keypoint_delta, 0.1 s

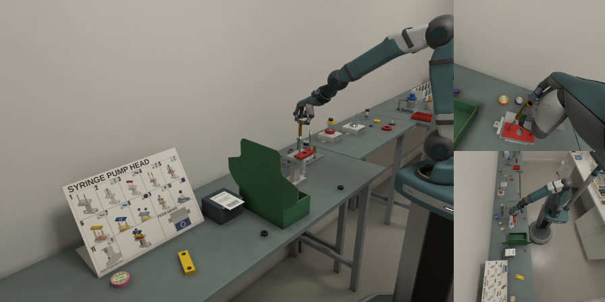R 279 471 1344, -25 96 -10, -45 -3 89, 3, tips 18 34 106, 18 58 108, 6 45 63. Base. Camera 763, -2 39 92, 100 4 0

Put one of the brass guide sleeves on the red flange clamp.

R500517500498500504502500496t500505497i502492496m500500500 B500500500
